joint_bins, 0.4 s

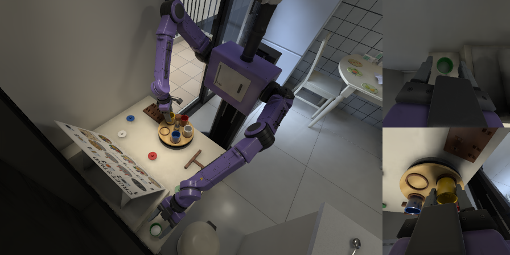R joints 143 19 17 118 -8 -45 86, 405 -158 102, -15 21 -97, -80 -61 0, 47. L joints 96 13 36 42 -56 -23 31, 810 227 85, 71 -5 -71, -8 -100 0, 65. Torso joints 717. Base. Camera 874 325 885, -51 -35 -79, -69 71 14

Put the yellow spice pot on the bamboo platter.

128 128 128 128 128 128 128 100 114 124 136 110 133 126 117 176 128 128 128 128
